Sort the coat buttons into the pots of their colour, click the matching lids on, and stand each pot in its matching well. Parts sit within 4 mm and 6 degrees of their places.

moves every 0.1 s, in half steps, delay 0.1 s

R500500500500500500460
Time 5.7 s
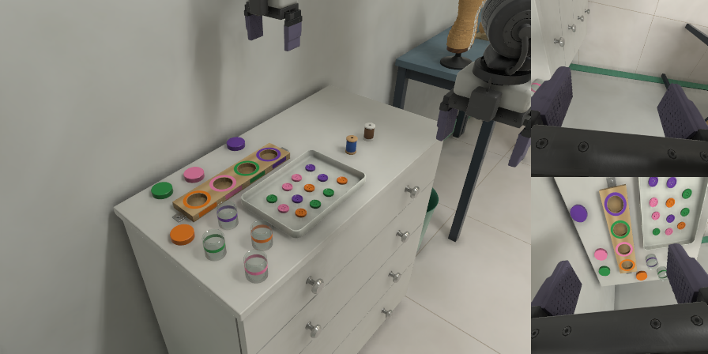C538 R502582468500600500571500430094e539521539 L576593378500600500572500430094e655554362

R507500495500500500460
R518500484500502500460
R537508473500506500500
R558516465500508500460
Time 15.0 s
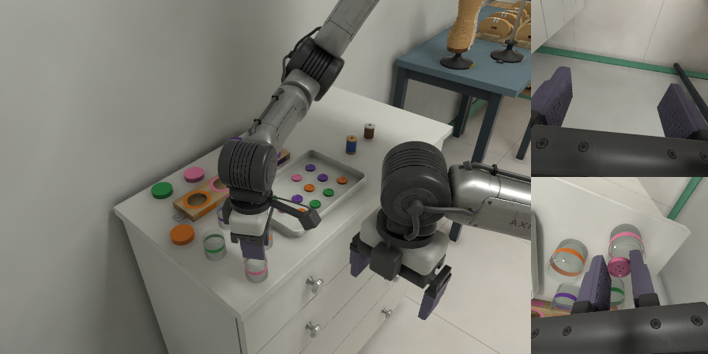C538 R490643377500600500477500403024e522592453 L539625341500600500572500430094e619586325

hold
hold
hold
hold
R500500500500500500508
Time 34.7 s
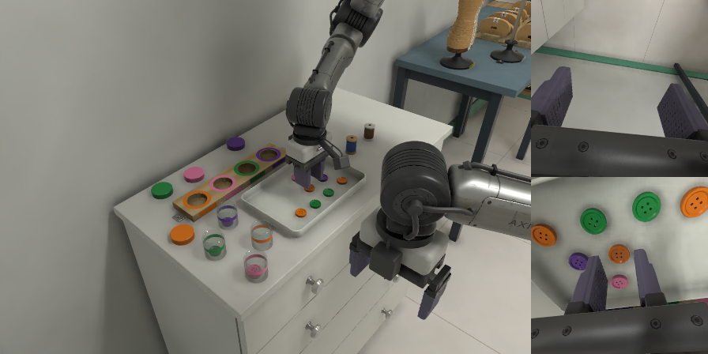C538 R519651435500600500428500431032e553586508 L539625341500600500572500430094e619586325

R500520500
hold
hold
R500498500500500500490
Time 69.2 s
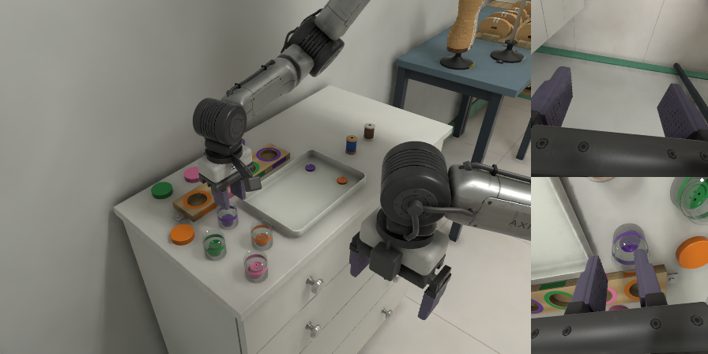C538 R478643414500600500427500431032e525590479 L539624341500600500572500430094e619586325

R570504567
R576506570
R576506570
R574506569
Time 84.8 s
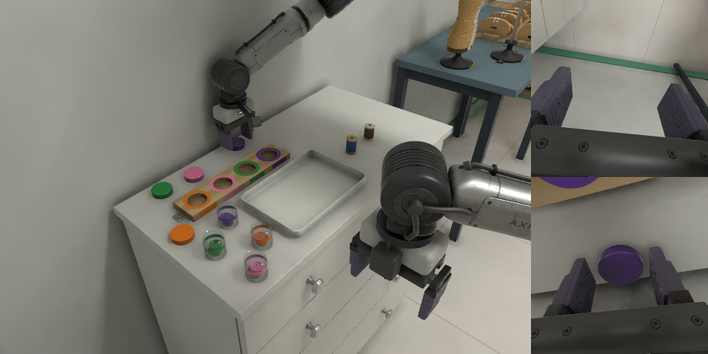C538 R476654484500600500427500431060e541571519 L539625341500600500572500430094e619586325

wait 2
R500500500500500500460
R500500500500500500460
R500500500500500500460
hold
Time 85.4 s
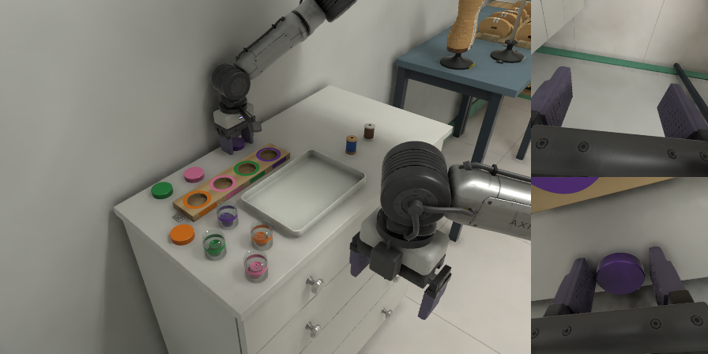C538 R476657484500600500427500431060e541572518 L539625341500600500572500430094e619586325

hold
R500500500500500500460
R500500500500500500490
R500500500500500500490
R500498500500500500490
R500486496
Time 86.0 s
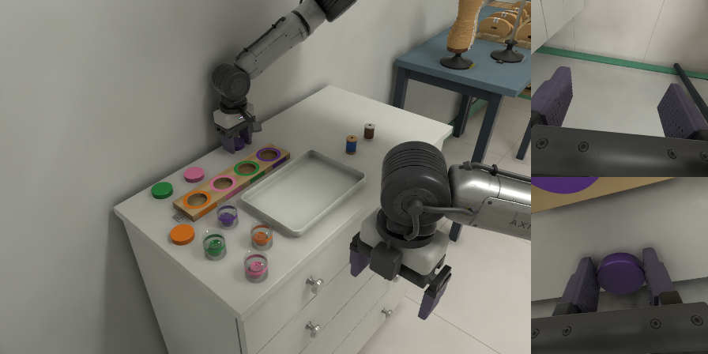C538 R476657484500600500427500431048e541572518 L539625341500600500572500430094e619586325

R499472490e493484511
R499464468
R500462442
R500470414
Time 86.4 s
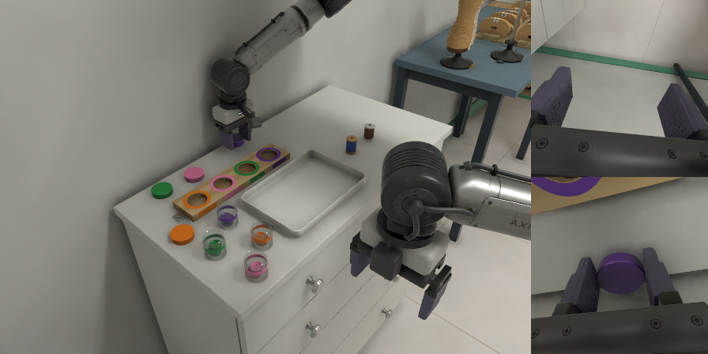C538 R476652481500600500427500431048e540570519 L539625341500600500572500430094e619586325

R500480400
R498484393
R498486393
R500488394
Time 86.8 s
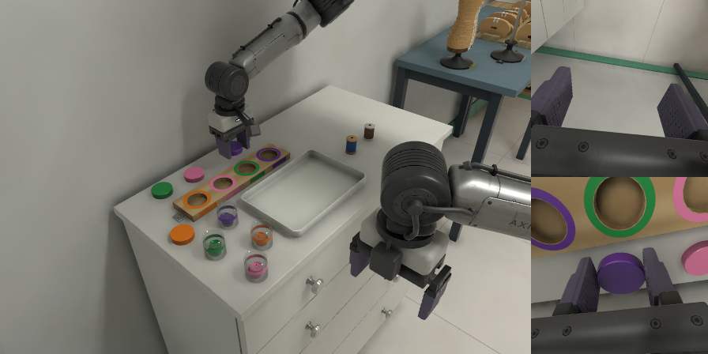C538 R476647462500600500427500431048e535575512 L539625341500600500572500430094e619586325

R500488394
R500486394
R498486393
R498488393
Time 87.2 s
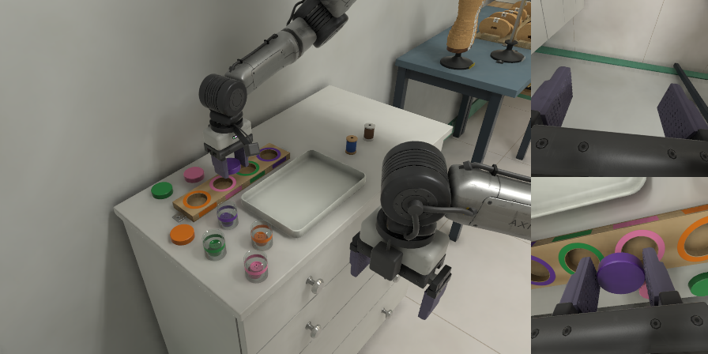C538 R476644439500600500427500431048e530582499 L539625341500600500572500430094e619586325

R500488396
R499492405
R500498420
R499506444
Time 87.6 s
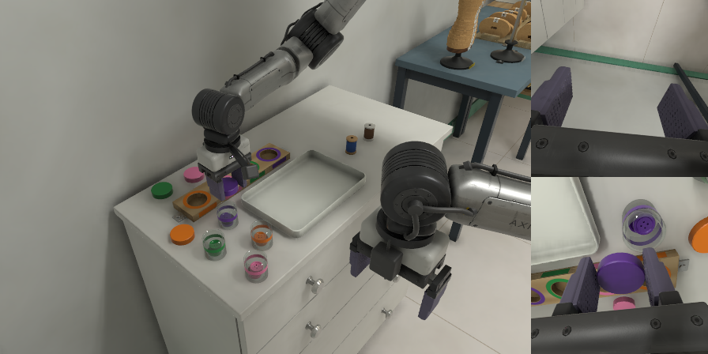C538 R476642418500600500427500431048e525588483 L539625341500600500572500430094e619586325

R501512468
R501510488
hold
hold
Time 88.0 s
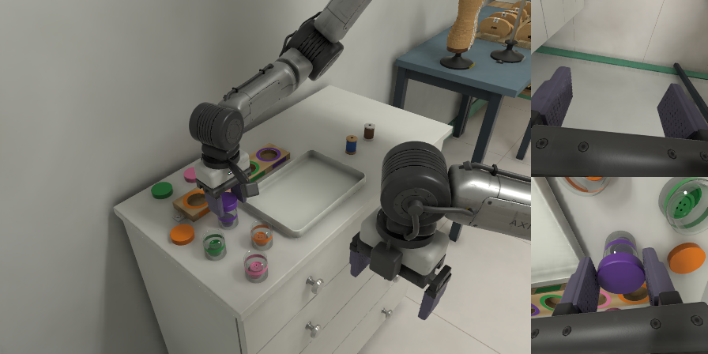C538 R476643410500600500427500431048e525590475 L539625341500600500572500430094e619586325

hold
hold
hold
R500500502
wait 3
R500508500
R500516500
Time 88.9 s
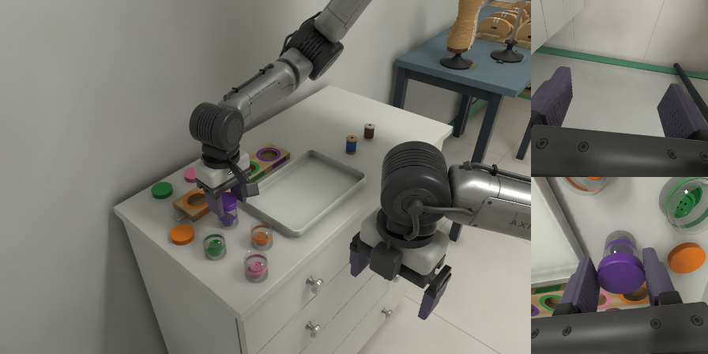C538 R476643410500600500428500431048e525590475 L539625341500600500572500430094e619586325

R502522498
R502520498
R502518500
R502518502
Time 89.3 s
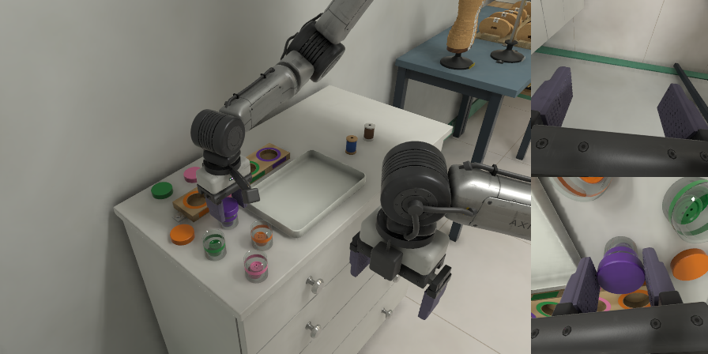C538 R476647410500600500428500431048e525591474 L539625341500600500572500430094e619586325

R504522502
R508528503
R508528505
hold
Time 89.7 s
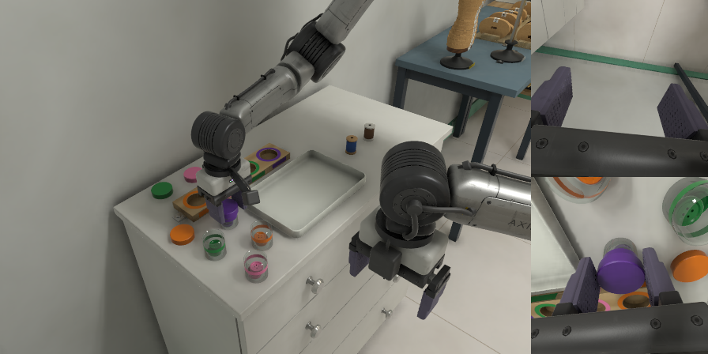C538 R476648410500600500427500431048e526591474 L539625341500600500572500430094e619586325

hold
R508526503
R508524503
R504514502
R502502500500500498510e494496503
R502500500
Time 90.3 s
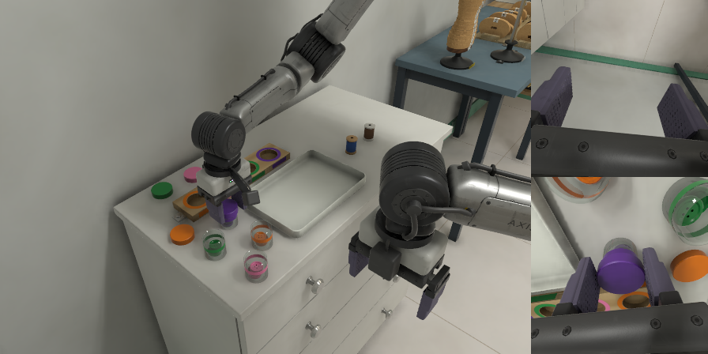C538 R476648410499600500428500431048e526591474 L539625341500600500572500430094e619586325

hold
hold
hold
hold
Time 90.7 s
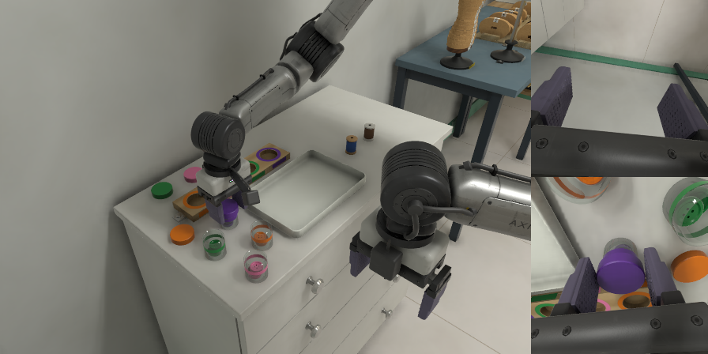C538 R476648410500600500428500431055e525591474 L539624341500600500572500430094e619586325

R500498500
R500486500
R498476502
R487474509
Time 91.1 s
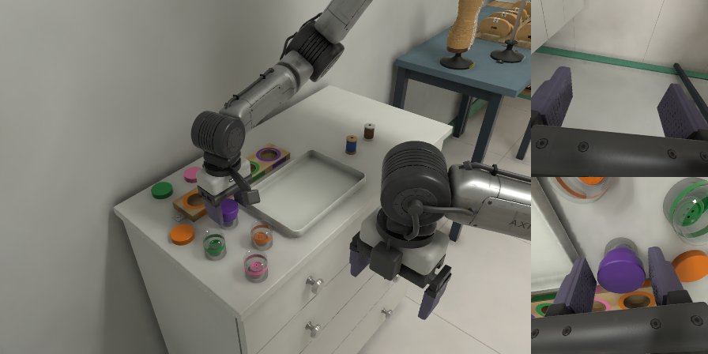C538 R476647410500600500427500431058e525591475 L539624341500600500572500430094e619586325

R476478516
R459490528
R444502541
R429508551
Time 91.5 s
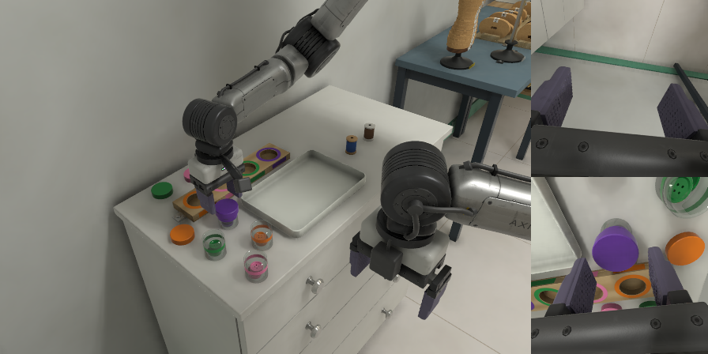C538 R471642413500600500428500431058e522589477 L539624341500600500572500430094e619586325

R418508556
R414510558
R414510560
R418510558
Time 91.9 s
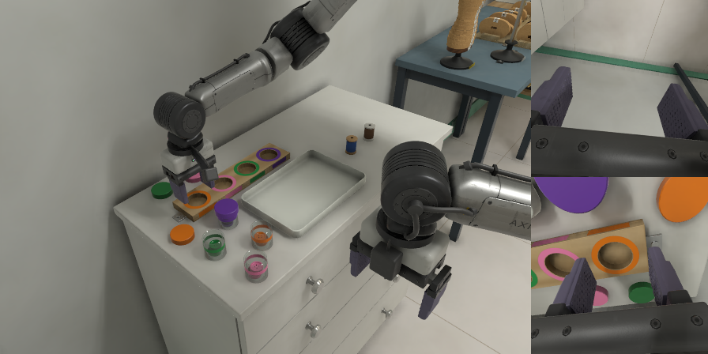C538 R455644424500600500427500431058e516584477 L539625341500600500572500430094e619586325

R420508557
R433508548
R446508539
R468514523
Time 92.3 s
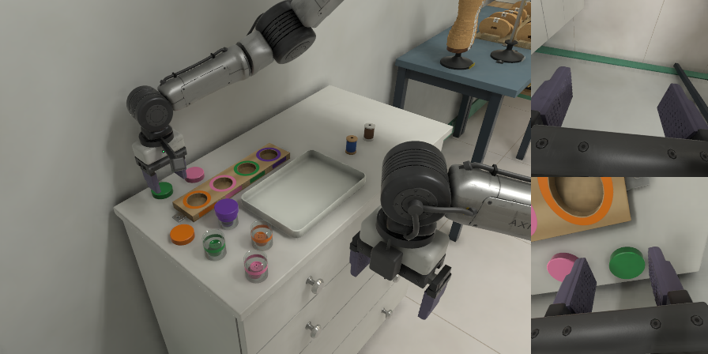C538 R439646436500600500427500431058e509579473 L539625341500600500572500430094e619586325

R483518512
R496514504
R500506500
hold
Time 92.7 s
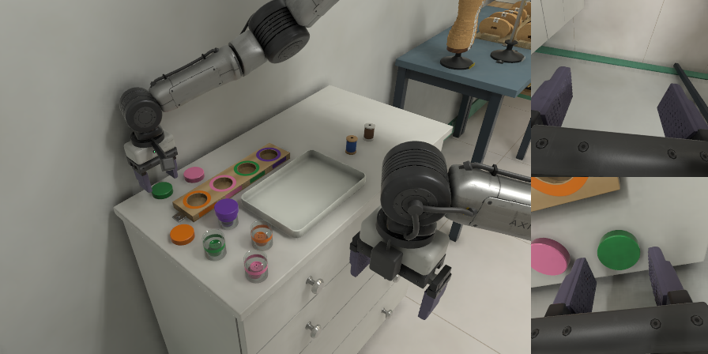C538 R434649439500600500427500431058e506577469 L539625341500600500572500430094e619586325

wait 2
R500500500
R500508500
R500524500
R502534500
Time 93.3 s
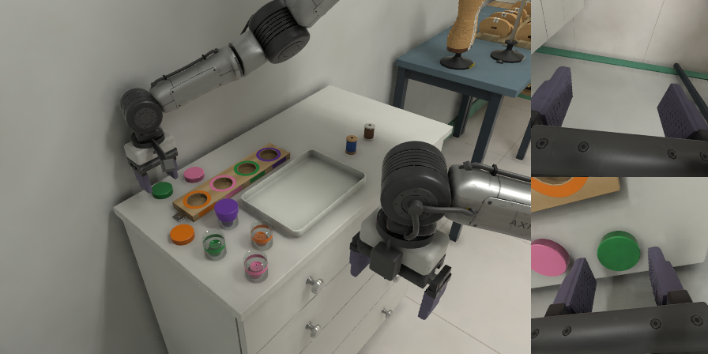C538 R434650440500600500427500431058e506577469 L539625341500600500572500430094e619586325

R502534498
R500524500
R500512500
hold
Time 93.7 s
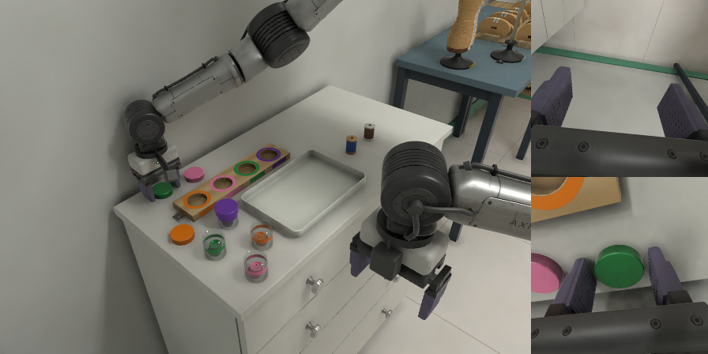C538 R434656439500600500427500431058e505578464 L539625341500600500572500430094e619586325

hold
R500500500500500500460
R500500500500500500460
R500500500500500500460
hold
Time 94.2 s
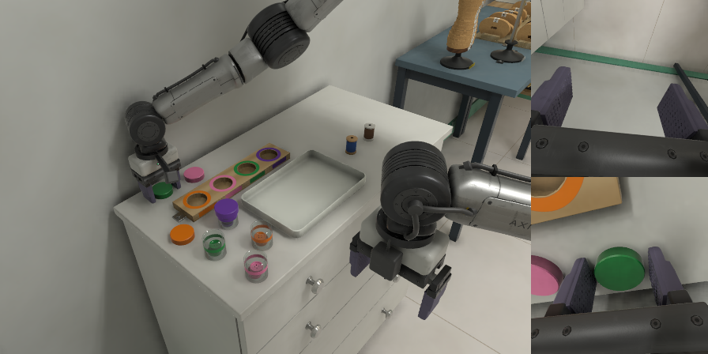C538 R434657439500600500427500431056e505578464 L539625341500600500572500430094e619586325

R500500500500500500460
R498500500500500500490
R498492500500500500490
R500476500500500500490
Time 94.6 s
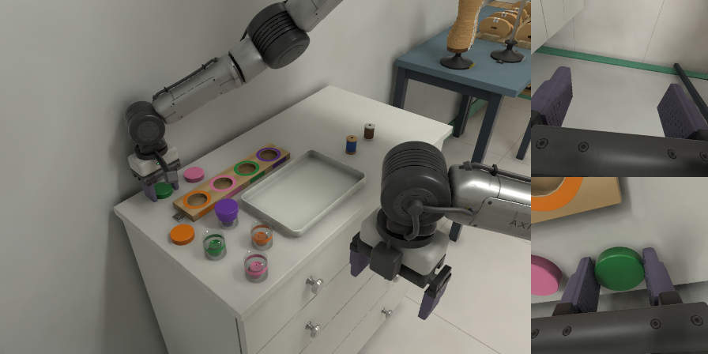C538 R434657439500600500427500431048e505578464 L539625341500600500572500430094e619586325

R504454498
R509434489e505494549
R521432470e508496543
R537448447
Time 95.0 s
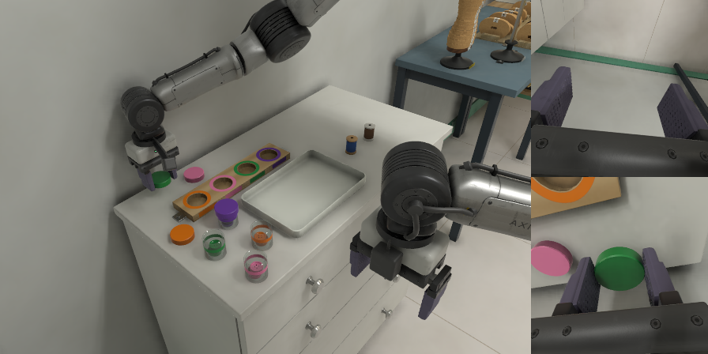C538 R435646438500600500427500431048e506577471 L539625341500600500572500430094e619586325

R553472427
R565490412
R567498406
R567500406
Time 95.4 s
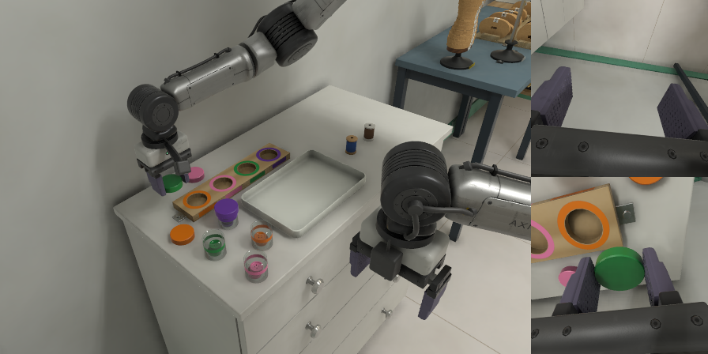C538 R447640422500600500427500431048e510580472 L539625341500600500572500430094e619586325

R567500406
R567500404
R563502410
R556506419
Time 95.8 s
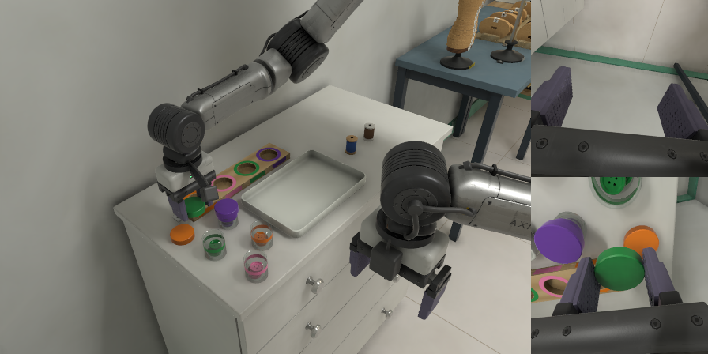C538 R461640402500600500427500431048e515586464 L539625341500600500572500430094e619586325

R546510436e513512465
R530516459
R514514481
R505508494
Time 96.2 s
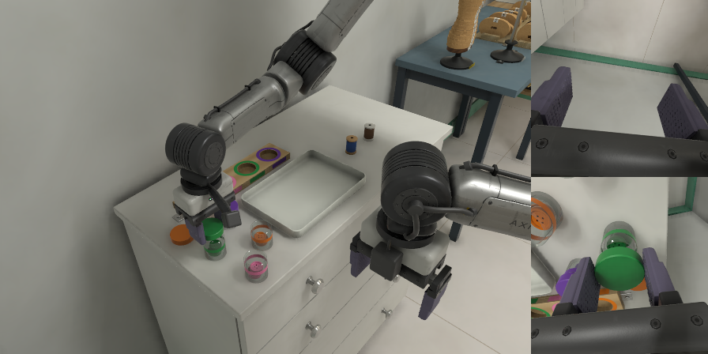C538 R469643391500600501428500431048e518589456 L539625341500600500572500430094e619586325

hold
hold
R500508500
R500518500
R502522500
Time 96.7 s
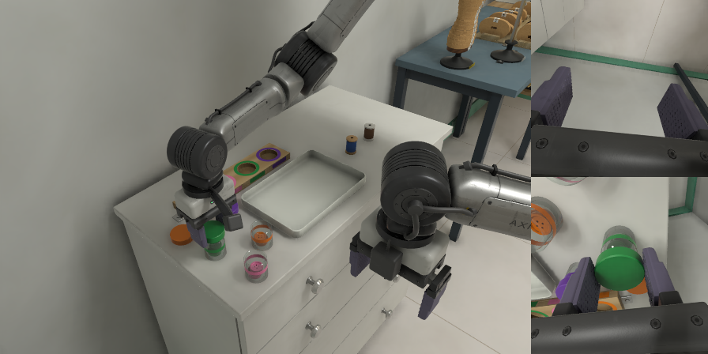C538 R470644390500600500428500431048e518590455 L539625341500600500572500430094e619586325

R502520500
R502518500
R502518502
R504522504
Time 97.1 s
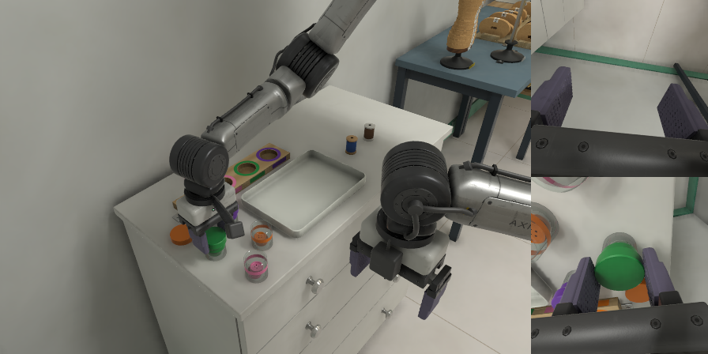C538 R470647390500600500428500431048e519590454 L539624341500600500572500430094e619586325

R506526505
hold
hold
R508526505
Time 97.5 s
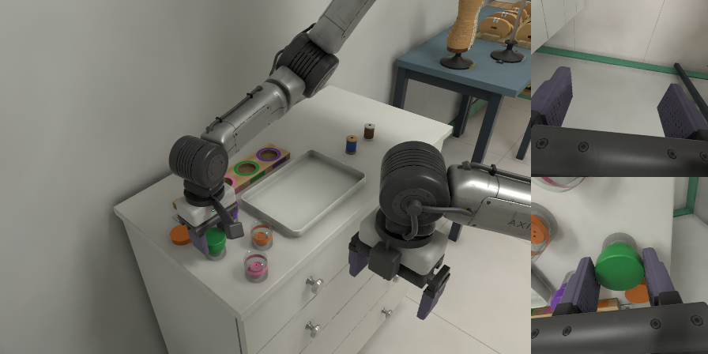C538 R470648390500600500428500431048e519590454 L539625341500600500572500430094e619586325

hold
R508524505
R504514502500500500500
R502502502500500500510
R500500500
hold
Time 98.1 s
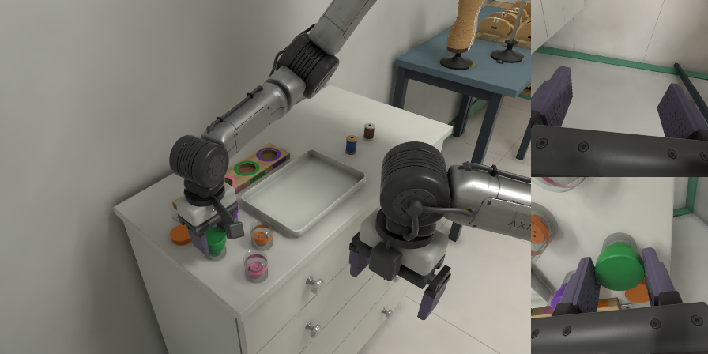C538 R470648390500600500428500431049e519590454 L539625341500600500572500430094e619587325

hold
R498496502
R498484502500502500500
R493472505500504500500
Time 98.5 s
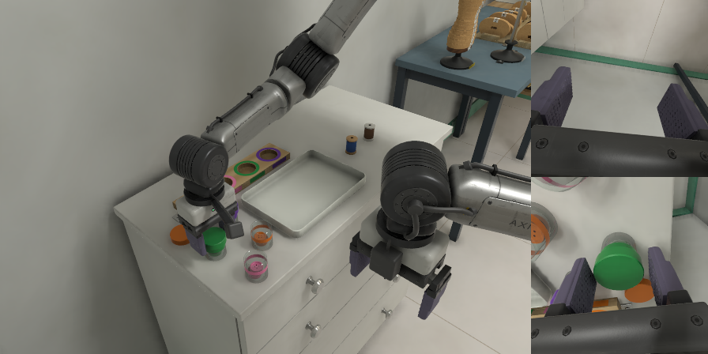C538 R470647390500600500427500431058e519590454 L539624341500600500572500430094e619586325

R476462516500508500500
R459460528500512500500
R440476542500516500500
R429500549500520500500
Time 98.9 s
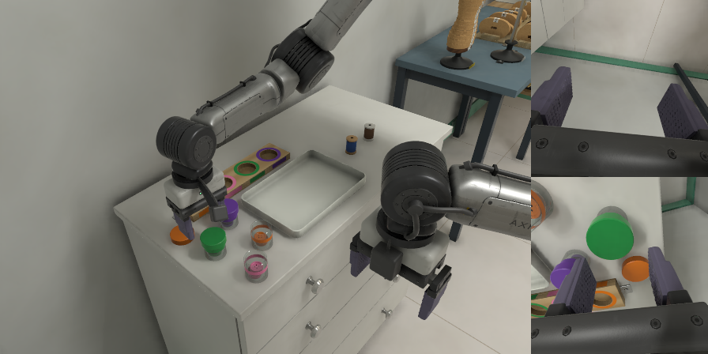C538 R464640394500600500423500436058e517589457 L539624341500600500572500430094e619586325

R438526542500518500500
R455544528500516500500
R479546514500510500500
R493536505500506500500
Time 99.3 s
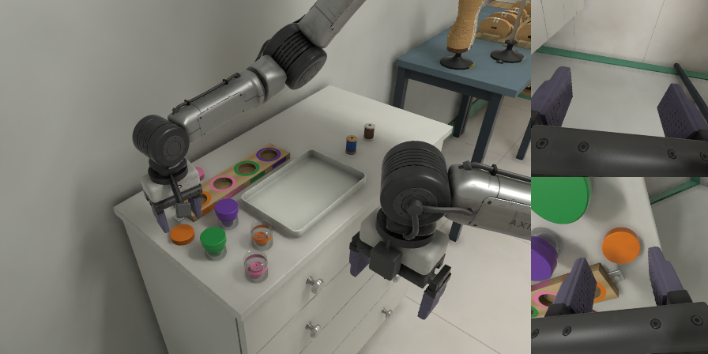C538 R452646402501600500415500447058e513586456 L539625341500600500572500430094e619586325

R498520502
hold
hold
hold
R502516500
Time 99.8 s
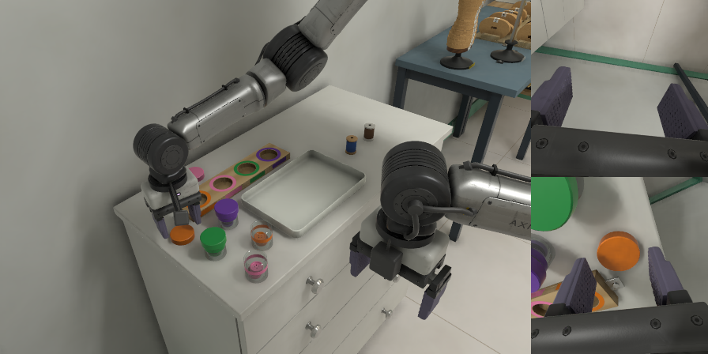C538 R451649402500600500415500448058e513586454 L539625341500600500572500430094e619586325

R502532500
R502538500
R502532500
R500518500
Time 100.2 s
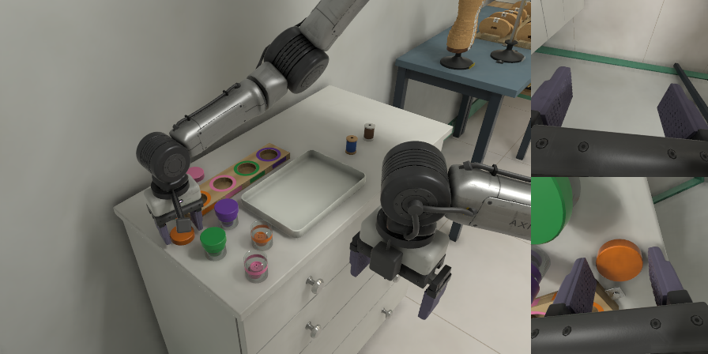C538 R452654403501600500415500448058e513586451 L539625341500600500572500430094e619586325

hold
hold
R500500500500500502460
R500500500500500500460
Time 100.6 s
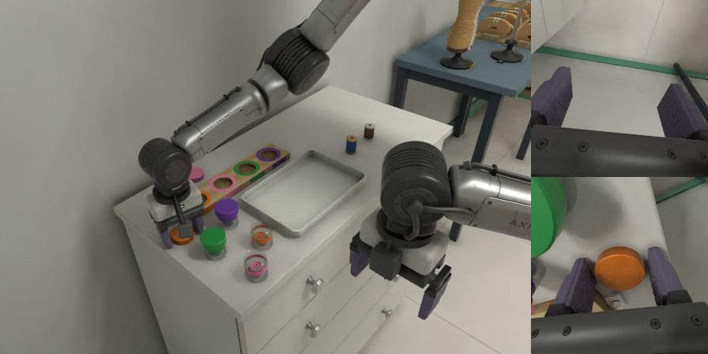C538 R452657403500600500415500448058e514586450 L539625341500600500572500430094e619586325

R500500500500500500460
hold
hold
R500500500500500500460
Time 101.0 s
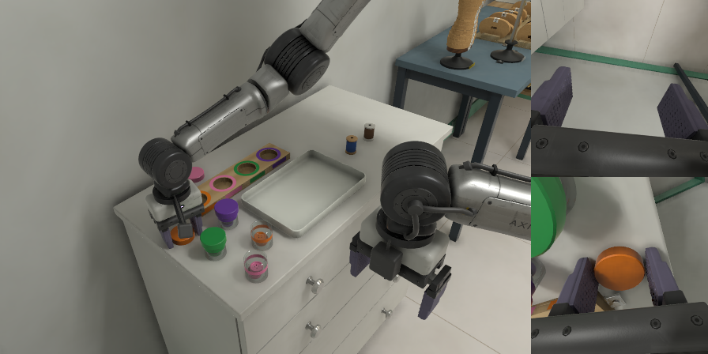C538 R452657403500600500415500448049e514586450 L539625341500600500572500430094e619586325

R500498500500500500490
R500486500500500500490
R502472500500498500490
R506450499500494500500e495496530
